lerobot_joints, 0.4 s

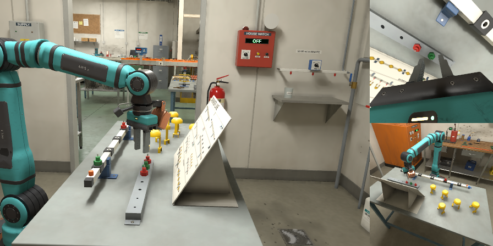R joints 4 -9 110 0 79 -61, 561 -38 105, 0 0 -100, -83 56 0, 36. Camera 865 -1007 446, -16 96 -24, 98 17 4
{"j1.pos": 4.5, "j2.pos": -8.8, "j3.pos": 110.3, "j4.pos": 0.2, "j5.pos": 78.6, "j6.pos": -60.6, "grip.pos": 32}

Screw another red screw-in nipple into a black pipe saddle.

{"j1.pos": 8.7, "j2.pos": -5.9, "j3.pos": 110.0, "j4.pos": 0.2, "j5.pos": 75.9, "j6.pos": -78.5, "grip.pos": 32}
